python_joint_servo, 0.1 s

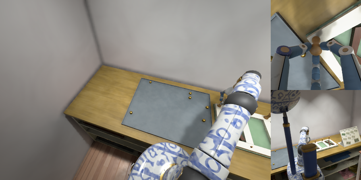R joints 21 70 -13 39 14 73 122, 644 -274 83, 0 1 -100, -89 -47 0, 22, tips 0 -19 146, 17 9 146, -16 10 145. Torso joints 575. Base. Camera 12 176 774, 60 21 -78, 33 -94 0
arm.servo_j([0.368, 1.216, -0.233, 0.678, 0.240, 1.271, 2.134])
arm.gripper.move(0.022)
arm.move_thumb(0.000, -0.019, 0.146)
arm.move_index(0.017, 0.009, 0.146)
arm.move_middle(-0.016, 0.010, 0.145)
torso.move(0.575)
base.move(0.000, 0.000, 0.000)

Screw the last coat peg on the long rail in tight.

arm.servo_j([0.346, 1.225, -0.303, 0.668, 0.305, 1.285, 2.560])
arm.gripper.move(0.007)
arm.move_thumb(0.000, -0.012, 0.143)
arm.move_index(0.008, 0.004, 0.142)
arm.move_middle(-0.008, 0.005, 0.141)
